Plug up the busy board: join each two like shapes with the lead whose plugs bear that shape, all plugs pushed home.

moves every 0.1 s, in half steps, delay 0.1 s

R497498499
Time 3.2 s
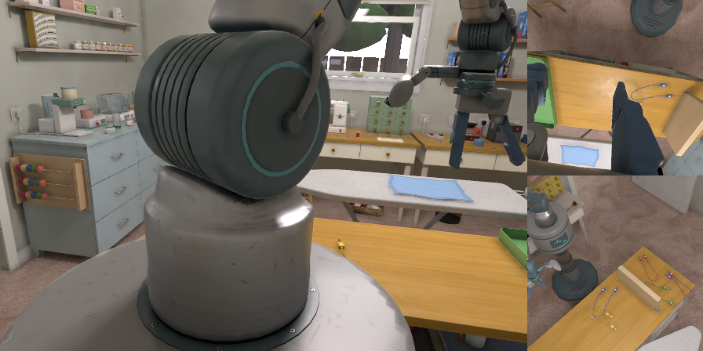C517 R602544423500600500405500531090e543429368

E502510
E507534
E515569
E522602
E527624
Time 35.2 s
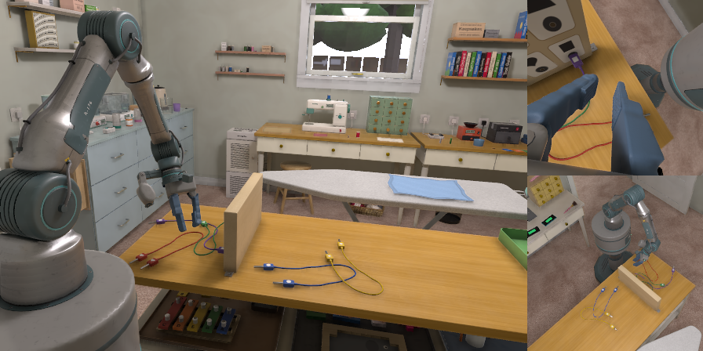C517 R445618490525584452411500455028e414486468

R441500496497564501500
R442502499497564501500
R445506499498564502500
R446510499498564500500
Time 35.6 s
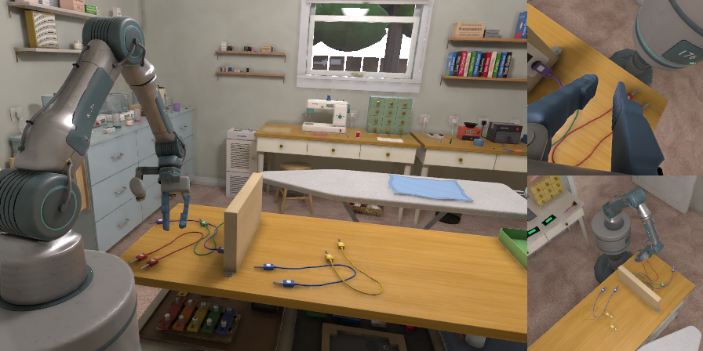C517 R434618490502583444400500497028e416488471

R448514501498562500500
R452520501498560502500
R461528500499554502500
R474532499501542502500
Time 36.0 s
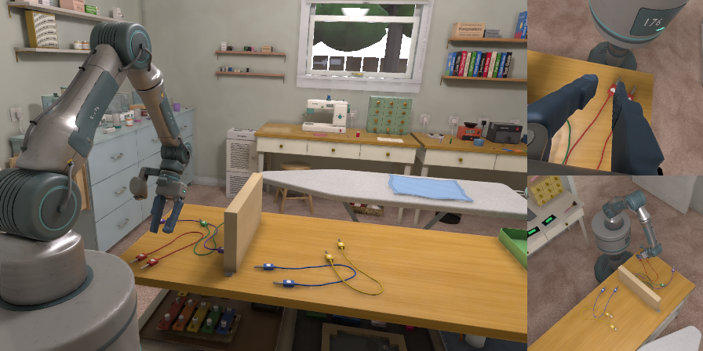C517 R424622490478582447408500539028e420491472

R484532499500530500500
R490526499500518500500
R494518499
hold
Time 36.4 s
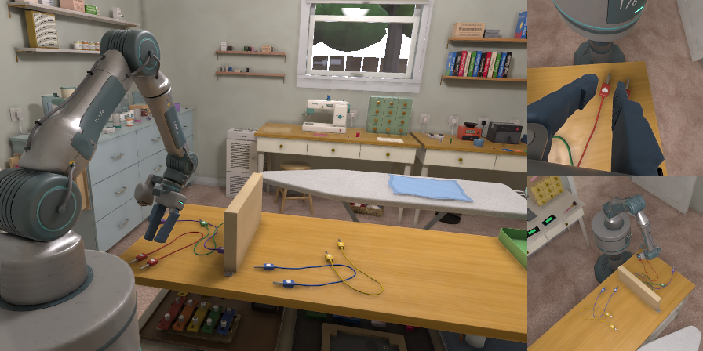C517 R421628490468582452417501555028e423495475

hold
R499498498
hold
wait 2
R501514494
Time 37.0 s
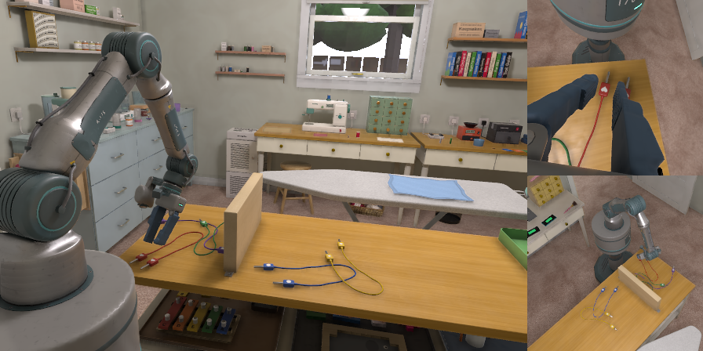C517 R420629490469582452417500555028e423495475

R502532492
R499548491
R498552494501500502500
R499546496
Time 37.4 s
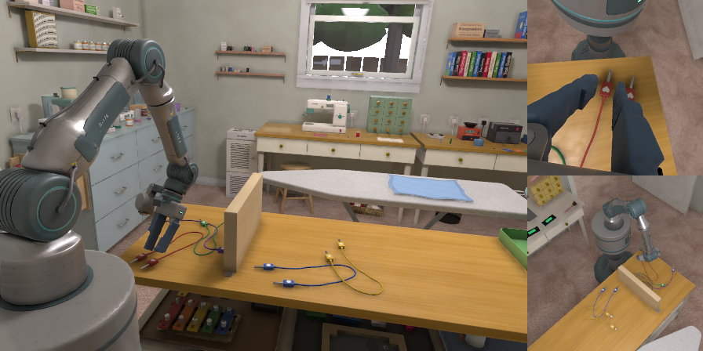C517 R421638489468582452417500555028e425500479

R501534497
R502520496
R504510495
hold
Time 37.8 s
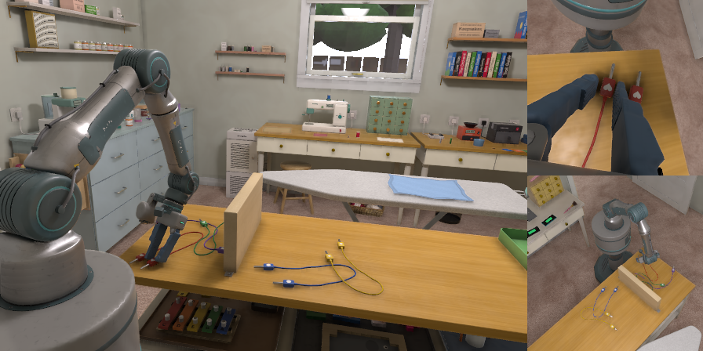C517 R421643489468582452417500555028e426504481

R502498496
hold
R501498497500500500472
hold
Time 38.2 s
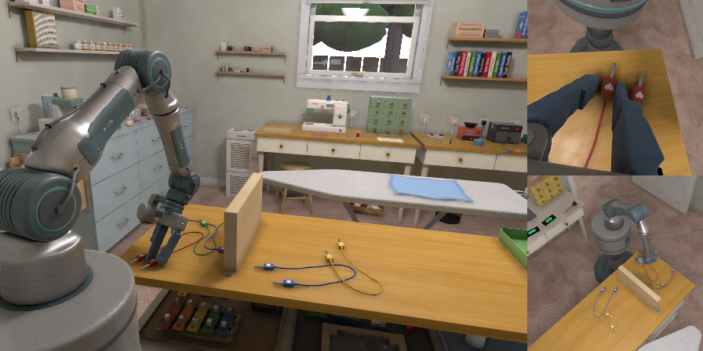C517 R422643489468582452417499555028e427504481

hold
hold
hold
hold
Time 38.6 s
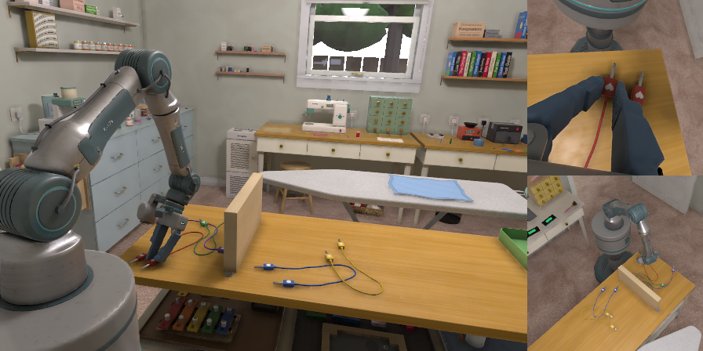C517 R422643489468582452417499555019e427504481

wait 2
R501478497500496500500
R502454499500492500500
R508428502502478499500
R515420505499462498500
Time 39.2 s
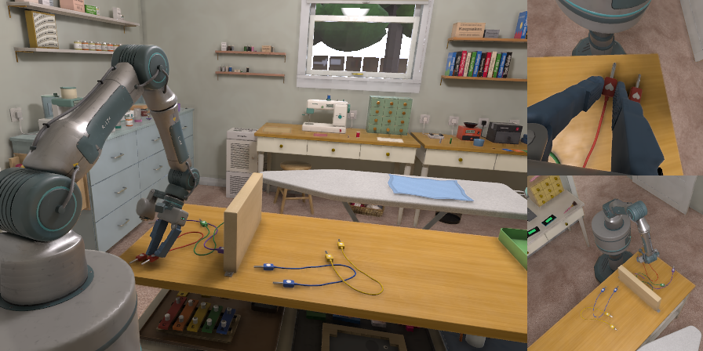C517 R423636489471582451413499550019e424499478

R525430511499448498500
R533450518497440499500
R539470520498436501500
R542482521500436500500
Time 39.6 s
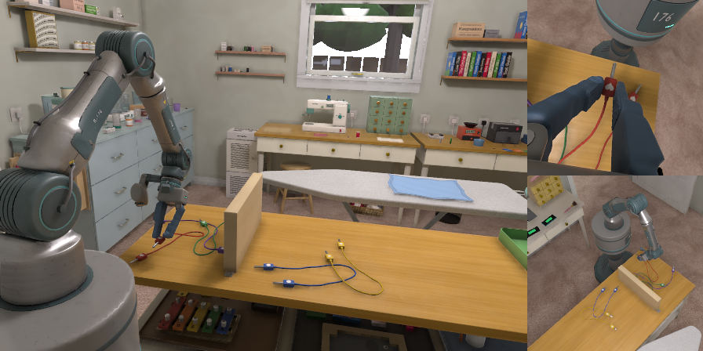C517 R429625493493582443401500512019e417494476

R543492523500438498500
R544498526500438498500
R546504527500438498500
R546508526500436498500
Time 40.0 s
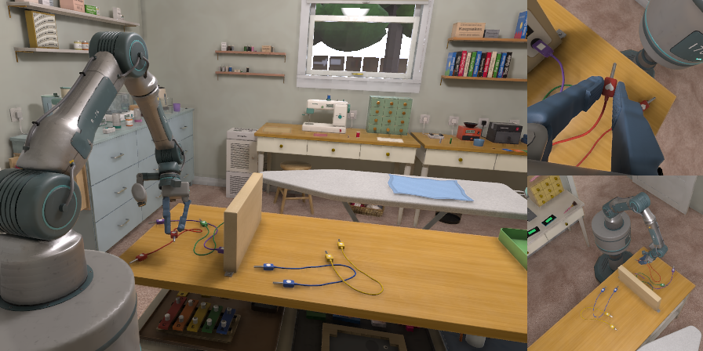C517 R438625498517582445405499469019e413495478

R546508528501436498500
R547512528501438498500
R551512528503438499500
R551514526503438500500
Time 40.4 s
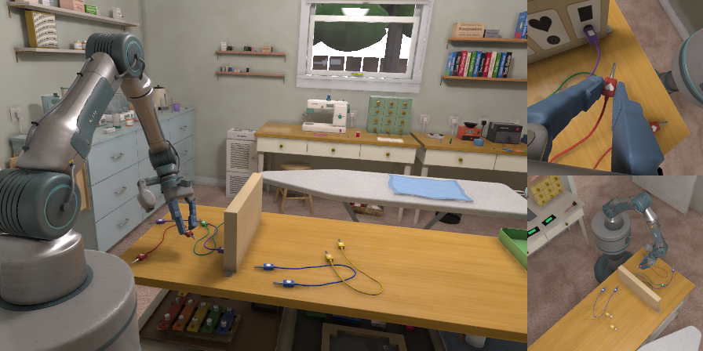C517 R448628504539582458427500431019e411496479

R552514524501438499500
R553518523502438499500
R556518518502444499500
R555516509502452499500
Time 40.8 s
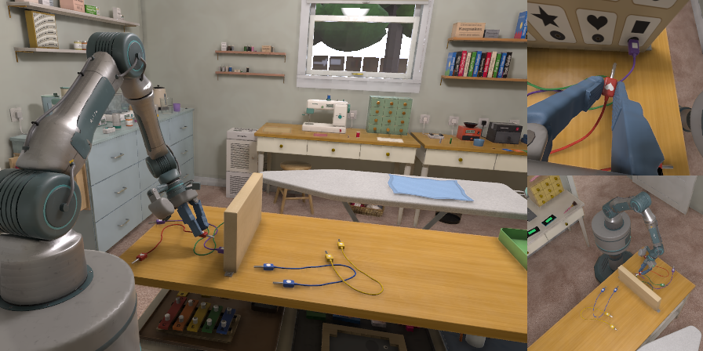C517 R459632509553582478462500408019e413495478

R546512502502466499500
R537508498500478500500
R524504496500490500500
R513502495
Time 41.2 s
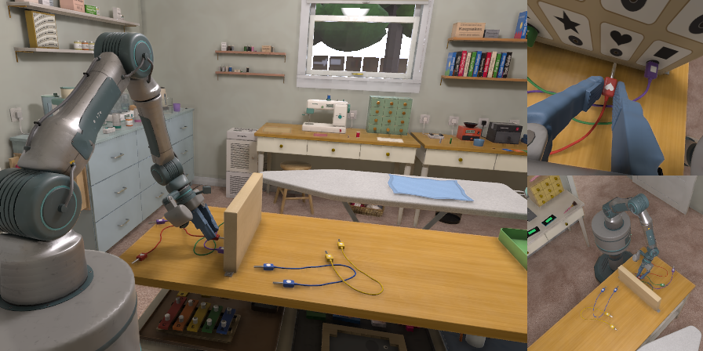C517 R467634509556582488479500402019e418495477

hold
hold
hold
R504496499
R510496498
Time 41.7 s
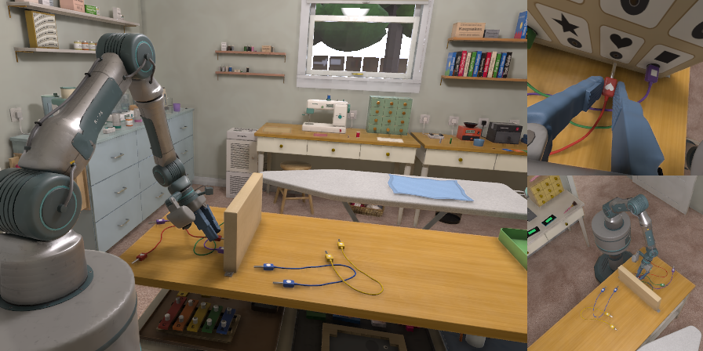C517 R468634509556582488479500402019e419495477

R514498497500498500500
R513498495
R513496495
R513496495
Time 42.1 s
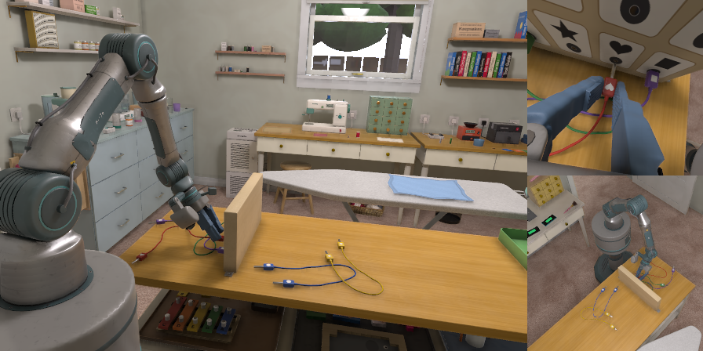C517 R471634509556582488480500402019e421496476

R517496494
R521498494
R527498492502502498500
R527498492
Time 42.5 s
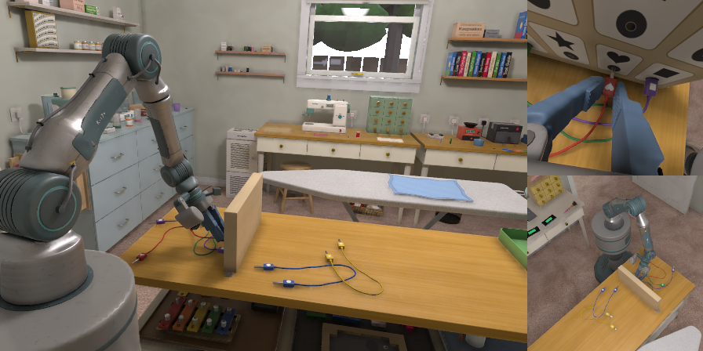C517 R475634508556582488480500402019e423496476

R525498493
R525496493
R523498493
R517498494499502496500
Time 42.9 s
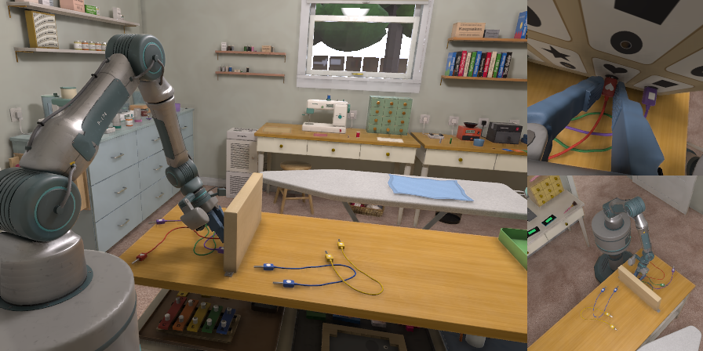C517 R479634508556582489480500402019e425496475

hold
R513498495
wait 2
R507496494500500498500
R503496495
R497496496
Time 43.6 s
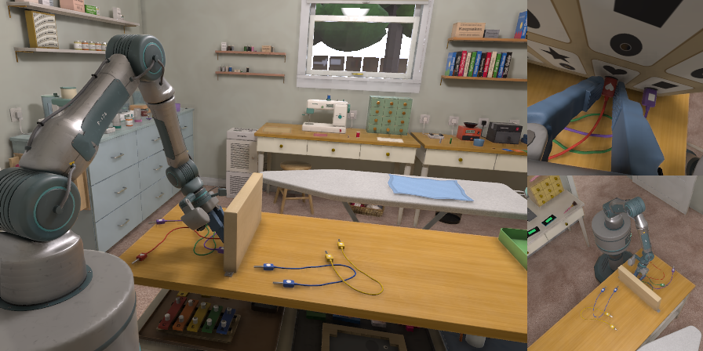C517 R479634508556582488480500402019e425496475

R495496497
R495496497
R495496497500500500500
hold
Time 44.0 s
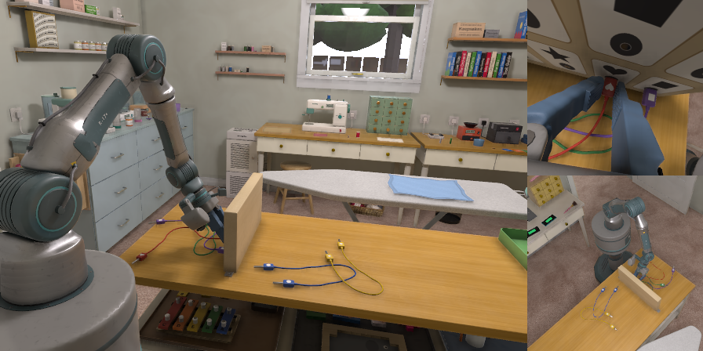C517 R479634508557582488480500402019e425496475

hold
R495496497500500500510
R495496497500500500509
hold
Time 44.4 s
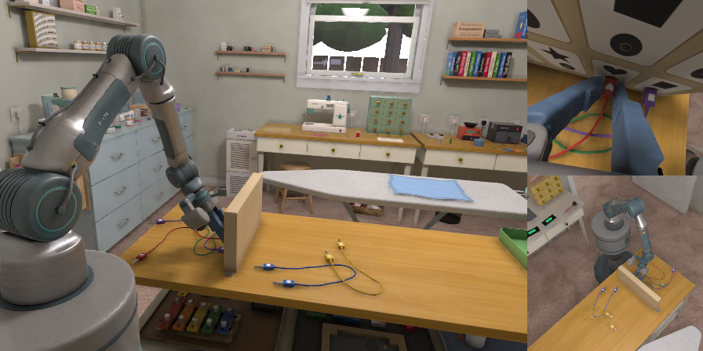C517 R479634507556582488480500402028e425496475

hold
R498498498
R495494497
R491488496
